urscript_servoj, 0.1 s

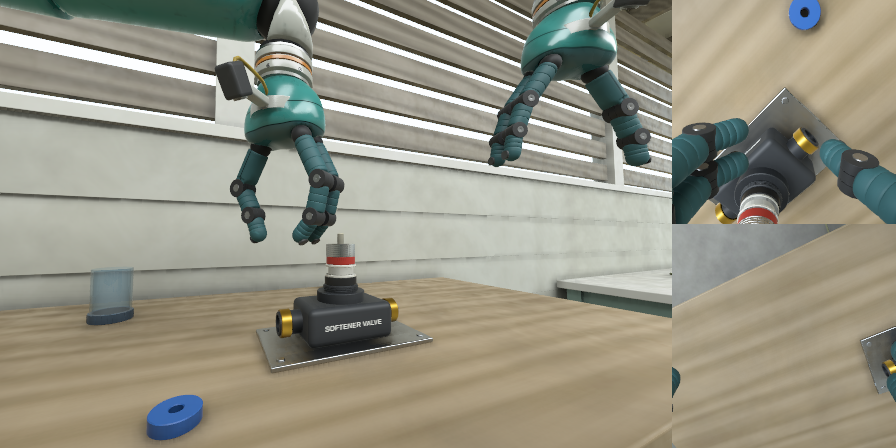R joints 143 85 -87 103 118 -103 -40, 459 -267 1074, 0 0 -100, 0 100 0, 126, tips 0 -75 146, 12 74 147, -12 74 147. L joints 134 52 -80 101 -68 91 140, 461 41 991, 0 0 -100, 47 88 0, 44, tips 0 31 145, 12 -30 147, -12 -30 146. Torso joints 380. Base. Camera 183 -3 980, 100 -4 5, -4 -100 0
servoj([2.4880, 1.4884, -1.5171, 1.7995, 2.0609, -1.7915, -0.6937]) # right
rq_move(0) # right
set_thumb([0.000, -0.075, 0.146]) # right
set_index([0.012, 0.074, 0.147]) # right
set_middle([-0.012, 0.074, 0.147]) # right
servoj([2.3326, 0.9028, -1.4037, 1.7571, -1.1876, 1.5906, 2.4485]) # left
rq_move(166) # left
set_thumb([0.000, 0.031, 0.145]) # left
set_index([0.012, -0.030, 0.147]) # left
set_middle([-0.012, -0.030, 0.146]) # left
set_torso([0.380])
set_base([0.000, 0.000, 0.0000])

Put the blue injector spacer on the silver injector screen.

servoj([2.4848, 1.4880, -1.5189, 1.8012, 2.0594, -1.7887, -0.6935]) # right
servoj([2.2948, 1.0044, -1.4153, 1.9537, -1.1991, 1.5310, 2.4390]) # left
set_torso([0.381])
set_base([0.000, 0.000, 0.0001])
